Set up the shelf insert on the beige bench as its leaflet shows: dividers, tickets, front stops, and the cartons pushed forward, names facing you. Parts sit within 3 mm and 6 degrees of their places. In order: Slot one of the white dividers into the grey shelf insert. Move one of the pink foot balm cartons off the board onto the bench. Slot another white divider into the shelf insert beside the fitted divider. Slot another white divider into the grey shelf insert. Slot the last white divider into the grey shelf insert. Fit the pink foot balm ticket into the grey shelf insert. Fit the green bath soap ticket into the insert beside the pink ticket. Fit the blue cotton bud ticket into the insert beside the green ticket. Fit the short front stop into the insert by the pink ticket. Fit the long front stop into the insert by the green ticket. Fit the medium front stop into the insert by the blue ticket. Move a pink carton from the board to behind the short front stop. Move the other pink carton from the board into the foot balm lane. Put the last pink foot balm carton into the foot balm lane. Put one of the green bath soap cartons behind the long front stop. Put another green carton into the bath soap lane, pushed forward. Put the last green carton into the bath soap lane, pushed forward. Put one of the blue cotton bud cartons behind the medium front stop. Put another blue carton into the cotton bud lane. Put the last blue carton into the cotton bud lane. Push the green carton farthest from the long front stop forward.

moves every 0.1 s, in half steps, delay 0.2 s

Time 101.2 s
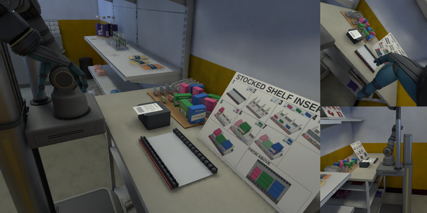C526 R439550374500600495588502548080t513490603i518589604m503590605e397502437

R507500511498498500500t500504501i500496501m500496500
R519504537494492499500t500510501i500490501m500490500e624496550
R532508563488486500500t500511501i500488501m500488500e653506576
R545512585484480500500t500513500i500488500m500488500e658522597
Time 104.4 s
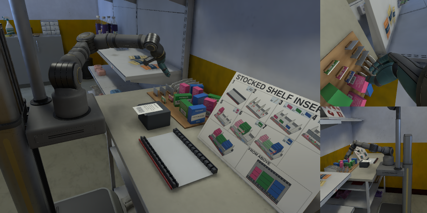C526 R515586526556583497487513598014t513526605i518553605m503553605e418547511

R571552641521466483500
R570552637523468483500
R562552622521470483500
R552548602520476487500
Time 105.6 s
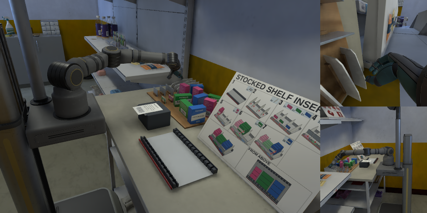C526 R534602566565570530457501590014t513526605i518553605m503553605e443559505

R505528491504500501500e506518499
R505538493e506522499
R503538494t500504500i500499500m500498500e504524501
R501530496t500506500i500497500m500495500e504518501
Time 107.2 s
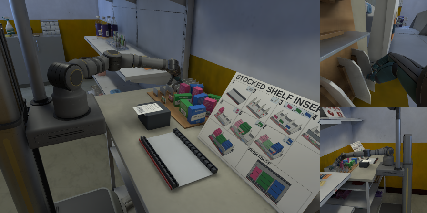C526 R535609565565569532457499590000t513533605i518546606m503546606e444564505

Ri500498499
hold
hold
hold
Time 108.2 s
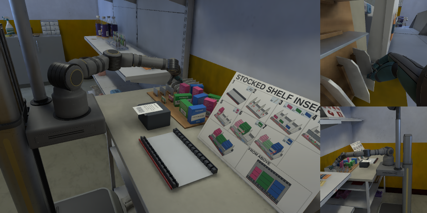C526 R535607564565569532457499590000t513534605i518546605m503545606e443563505

R493412491502514498500
R480390481503534494500e421446531
R468380469507554491500e381444540
R457388458510570487500e353454540
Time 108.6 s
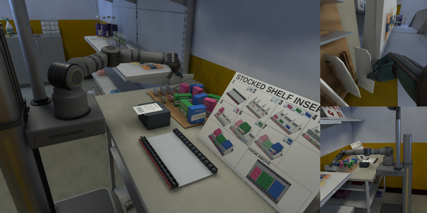C526 R534594563569568526465499594000t513534605i518547605m503545606e439557507

R453404449512580486500
R453424445514586486500
R453438445516588486500
R455450445518588488500
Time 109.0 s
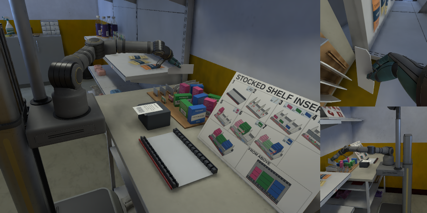C526 R528580556578563504500495600000t513534605i518547605m503545606e417550512

R457458448518586488500e404506495
R461462448520584489500e427548502
R464464451522582487500
R465466449524584489500
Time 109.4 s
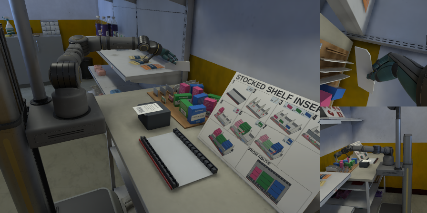C526 R520573546574560470548484586000t513534605i518547605m503545606e401550512

R465470447526586489500
R466474443525588491500
R468478441527588494500
R470482439529588496500e552542505
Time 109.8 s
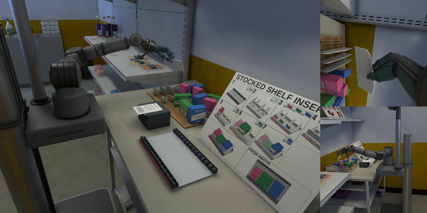C526 R515569539561562451575473560000t513534605i518547605m503544606e398566513

R472484438529588498500
R475486436530588500500
R477488434530586502500
R479488432532586504500
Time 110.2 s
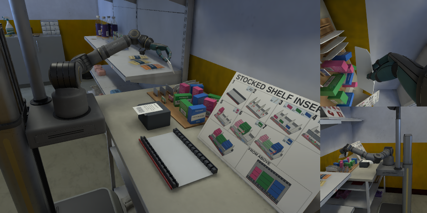C526 R510567529537570439593466516000t513534605i518547605m503544606e406571514

R479490432531584506500
R481492431533584509500e575460494
R482494429535584511500
R484496427535584511500e569446485
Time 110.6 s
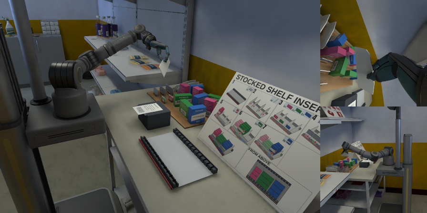C526 R505566518504583444589471464000t513534605i518547605m503544606e415565514

R484498429535582513500e559430482
R487498446527562510500e544436486
R493498467515538508500
hold
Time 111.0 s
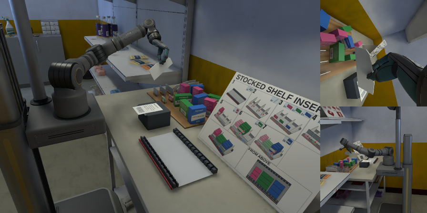C526 R502566509482590461570484430000t513534605i518547605m503544606e425556512

hold
hold
hold
R497500475512524504500e514472490
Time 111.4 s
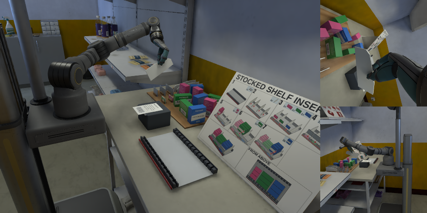C526 R501566508477591465565487425000t513534605i518547605m503544606e427554511

R494502453521548509500e529446478
R491502432530570514500e543424464
R490504424534578517500e548418456
R488506424534580519500e548408444
R489508422534580519500e547392424
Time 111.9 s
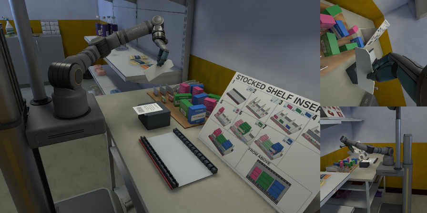C526 R499566501465592485540501409000t513534605i518547605m503544606e432545507

R491510422531580521500e548380400
R491510422531580521500e551382378
R491510422531578522500e551396366
R490510424529578522500e547416363
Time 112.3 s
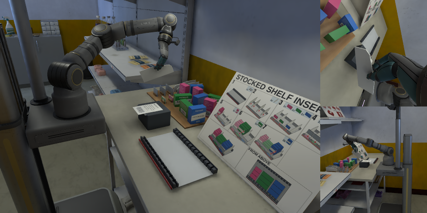C526 R498568491456589515503518402000t513534605i518547605m503544606e440528494

R490510426527578522500e540438368
R492512426527580522500e533456381
R492516426527582522500e527472395
R494518425525582524500e523482410
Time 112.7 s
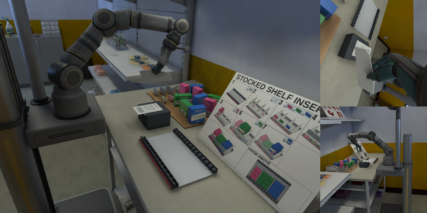C526 R496570480459579546460530413000t513534605i518547605m503544606e447517474

R495520423523582523500e519490422
R497520423523582525500e517494434
R496522425521582525500e514498443
R498524425519584525500
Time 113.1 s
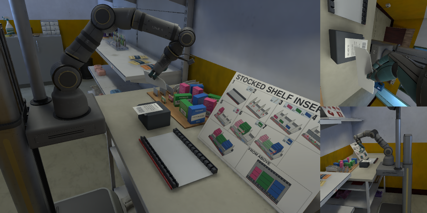C526 R496572469476567570424533444000t513534605i518547605m503544606e450514461

R500526425517584525500e509500447
R500528427515584524500e504500444
R500528427513584522500e499498445
R502530430511584522500e494496445
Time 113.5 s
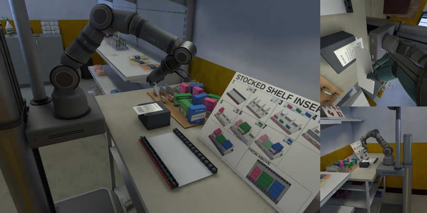C526 R497576458503558582404525486000t513534605i518547605m503544606e452514453

R504532430507586521500e491494450
R504536430505586523500
R506540430503586523500
R505544432503586521500
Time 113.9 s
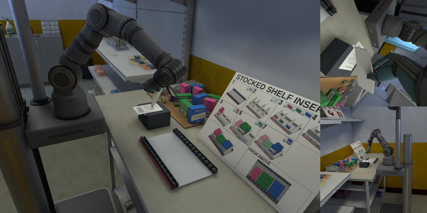C526 R498580447533555577406513531000t513534605i518547605m503544606e450514445

R507550432501586520500
R509560435498586518500
R510574443496576516500
R509584453494562513500
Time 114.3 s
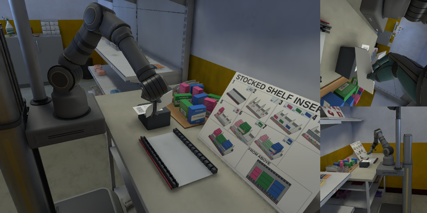C526 R500589435560560553433501574000t513534605i518547605m503544606e450513441

R504568468497540510500
R502542482497522506500
R501516494
hold
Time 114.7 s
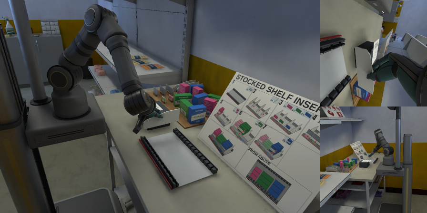C526 R501599428568564535455499589000t513534605i518547605m503544606e452516439

hold
hold
hold
hold
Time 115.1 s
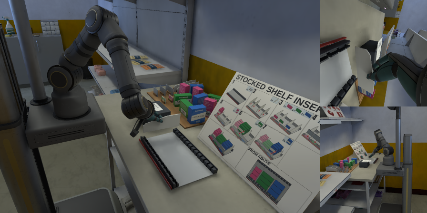C526 R501600428569565533457500590000t513534605i518547605m503544606e452516439

R502498502
hold
hold
R502500502
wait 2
R500502500498498498500
R498506500495496495500
R496512501493492493500
R496514501489490492500
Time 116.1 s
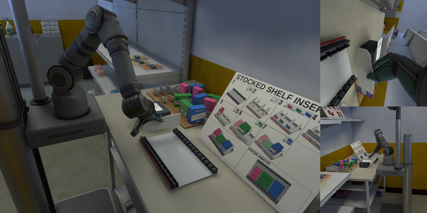C526 R501601428569565533456501590000t513534605i518547605m503544606e452515439

R496516501489488492500
R496514501489488492500
R496514501489490492500
R498514502
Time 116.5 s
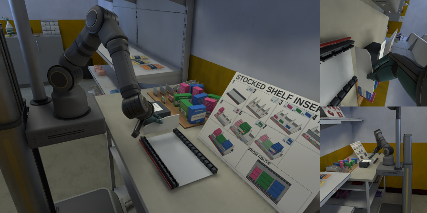C526 R501603428570563534451508587000t513534605i518547605m503544606e452516440

R498514502
R498512500
R498510500500502500500
R496508499
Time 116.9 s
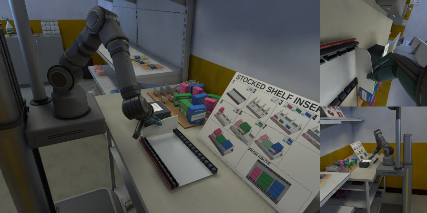C526 R500605428570563533449512585000t513534605i518547605m503544606e453516440

R498506500
R500506500497500504500
R502508500497498506500
R504510503495498509500
